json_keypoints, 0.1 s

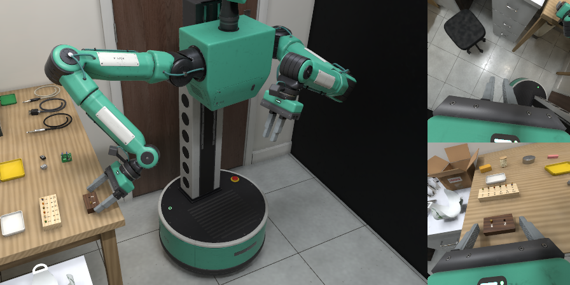R 299 -682 24, -15 -84 -52, -99 16 1, 92. L 556 -219 235, 5 -36 -93, -99 -14 0, 18. Camera 1271 -954 906, -66 49 -57, 58 82 3
{"right": {"points": [317.0, -581.1, 86.9, 354.5, -691.1, 23.4, 244.4, -672.7, 24.7]}, "left": {"points": [549.5, -175.3, 346.8, 536.7, -221.5, 235.1, 574.7, -216.2, 235.2]}}

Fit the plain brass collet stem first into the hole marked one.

{"right": {"points": [320.6, -561.9, 112.3, 358.4, -671.8, 49.0, 248.2, -653.5, 50.1]}, "left": {"points": [549.4, -174.9, 346.7, 536.7, -221.2, 235.1, 574.7, -216.0, 235.2]}}
